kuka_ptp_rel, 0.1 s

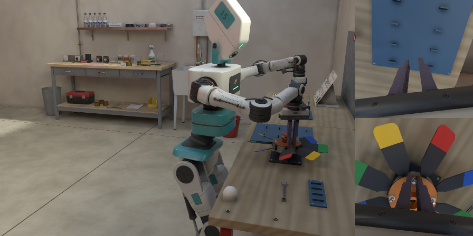R joints 81 21 -78 96 -97 100 140, 445 -53 98, 0 0 -100, -92 -40 0, 12. L joints 97 74 -81 105 -84 104 -126, 410 400 187, 1 0 -100, -39 92 0, 22. Torso joints 352. Base. Camera 615 -1723 651, -40 88 -26, 91 42 -1

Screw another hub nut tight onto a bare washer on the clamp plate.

R: PTP_REL {A1 0.00, A2 -0.06, A3 0.00, A4 -0.02, A5 -0.03, A6 0.04, A7 1.42}
R: GRIP(26.9)
L: PTP_REL {A1 -0.01, A2 0.04, A3 -0.01, A4 -0.01, A5 0.00, A6 -0.02, A7 -0.05}
